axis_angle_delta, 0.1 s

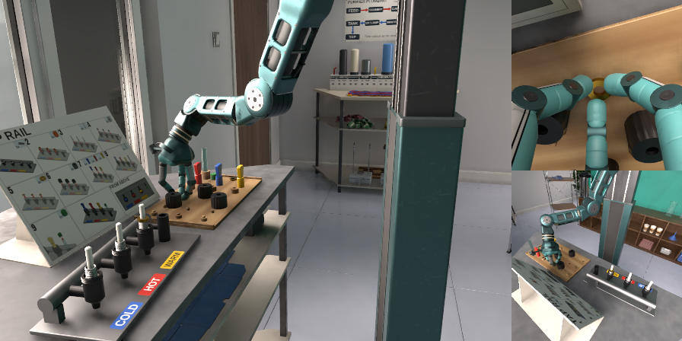R 476 -181 25, 0 0 -100, -80 -60 0, 14, tips 0 -13 154, 14 8 153, -14 8 153. Base. Camera 43 930 439, 18 -94 -29, -98 -18 -3

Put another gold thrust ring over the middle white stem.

position: 0.0 0.0 -0.1; rotation: -0.16 0.99 0.04 0.2; gripper: 0.0; thumb: 0.0 0.6 -0.4; index: -0.7 -0.4 -0.4; middle: 0.7 -0.4 -0.5
base: 0.0 0.0 0.0
